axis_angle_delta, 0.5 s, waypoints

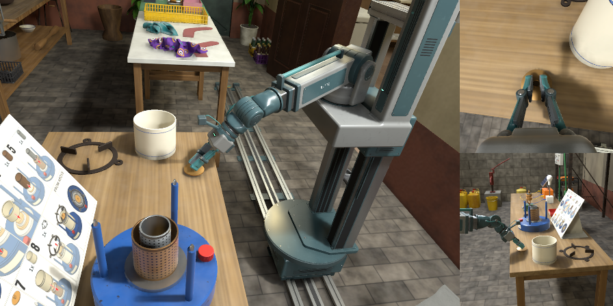R 615 243 32, 67 9 -74, 14 -99 0, 13. Camera 723 1082 637, -21 -81 -55, -98 18 10

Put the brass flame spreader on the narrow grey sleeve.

position: 0.6 1.7 6.7; rotation: -0.01 0.06 1.00 1.9; gripper: 0.7
